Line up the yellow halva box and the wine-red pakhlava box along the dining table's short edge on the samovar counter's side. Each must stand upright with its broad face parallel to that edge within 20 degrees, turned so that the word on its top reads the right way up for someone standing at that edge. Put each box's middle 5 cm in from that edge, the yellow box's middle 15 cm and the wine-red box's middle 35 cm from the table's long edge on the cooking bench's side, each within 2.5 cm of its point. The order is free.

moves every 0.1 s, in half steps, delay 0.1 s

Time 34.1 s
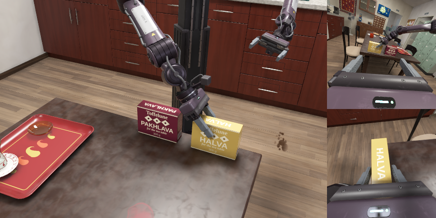C531 R542642452560574471457500410074e471558534 L602612545439507421422478558110e665560659

hold
hold
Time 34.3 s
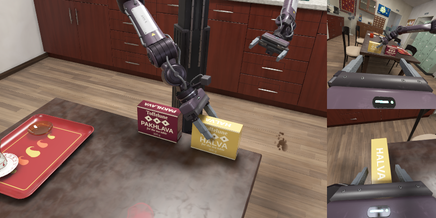C531 R542642452560574471457500410080e471558534 L602612545439507421422478558110e665560659

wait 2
R494486505500500500530
R486470509
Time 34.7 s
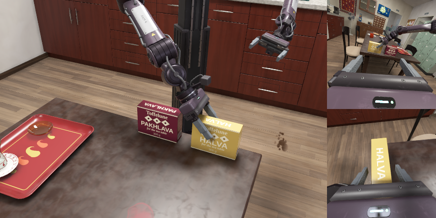C531 R542642452560574471457500410080e470558535 L602612545439507421422478558110e665560659

R476454511
R470440516
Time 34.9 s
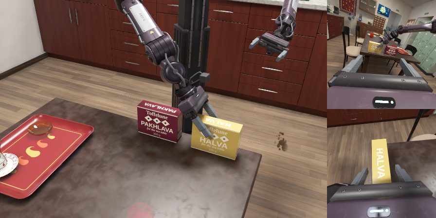C531 R540638453560574471457500410080e466555536 L602612545439507421422478558110e665560659

R460426523e447474523
R452420529
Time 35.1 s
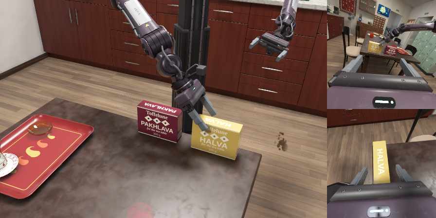C531 R536630454560574471457499410097e459552539 L602612545439507421422478558110e665560659

R443424538
R438434547
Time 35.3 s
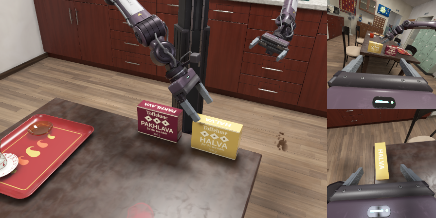C531 R530622458560574471457499410110e451547543 L602612545439507421422478558110e665560659

R439448548
R444458546
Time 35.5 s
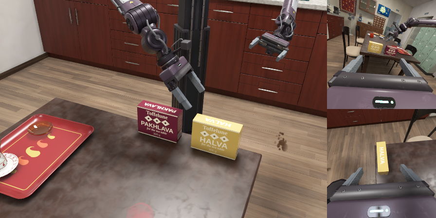C531 R523615463560575471457499410110e444542548 L602612545439507421422478558110e665560659

R457470536
R472482524
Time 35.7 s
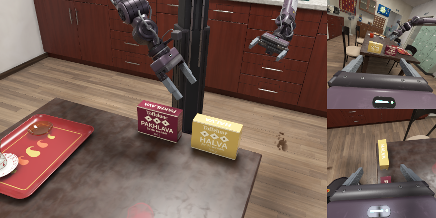C531 R517611467560574471457499410110e440537552 L602612545439507421422478558110e665561659

R488490512
R497494504
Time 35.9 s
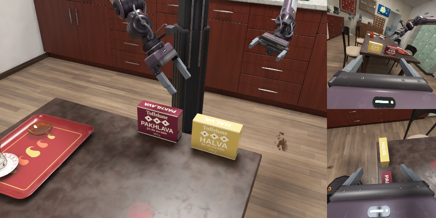C531 R514610469560574471457499410110e439535554 L602612545439507421422478558110e665561659

hold
hold
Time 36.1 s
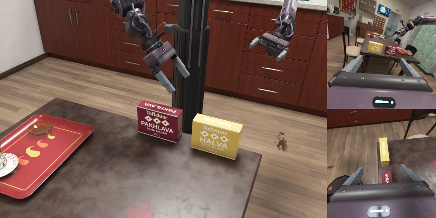C531 R514609469560574471457500410110e439535554 L602612545439507421422478558110e665561659

hold
hold
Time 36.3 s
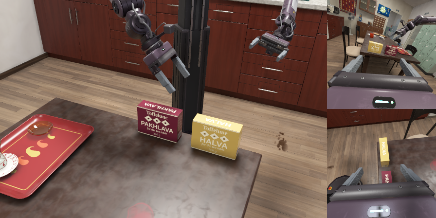C531 R514609469560574471457500410110e439535554 L602612545439507421422478558110e665561659

hold
hold
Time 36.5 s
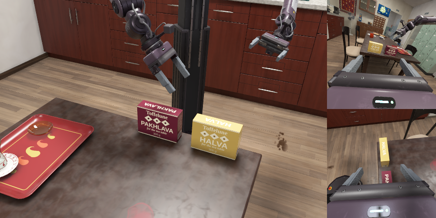C531 R514609469560574471457500410110e439535554 L602612545439507421422478558110e665561659

hold
hold
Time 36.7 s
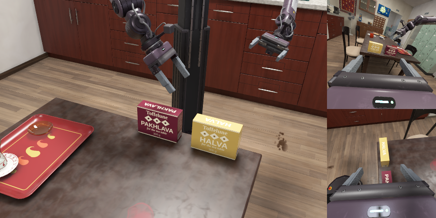C531 R514609469560574471457500410110e439535554 L602612545439507421422478558110e665561659

hold
hold
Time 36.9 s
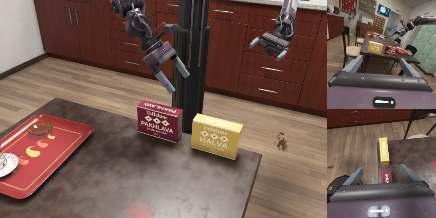C531 R514609469560574471457500410110e439535554 L602612545439507421422478558110e665561659

done
